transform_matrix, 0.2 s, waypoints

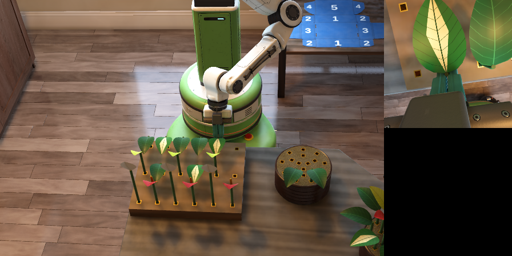R 653 64 841, 35 1 -94, 0 -100 0, 7. Base. Camera 2089 247 2351, -70 -13 -71, -11 99 -8
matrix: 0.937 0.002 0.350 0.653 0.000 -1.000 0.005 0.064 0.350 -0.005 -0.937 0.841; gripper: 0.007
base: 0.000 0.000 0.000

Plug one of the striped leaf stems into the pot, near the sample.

matrix: 0.937 0.002 0.350 0.653 0.000 -1.000 0.004 0.065 0.350 -0.004 -0.937 0.849; gripper: 0.000
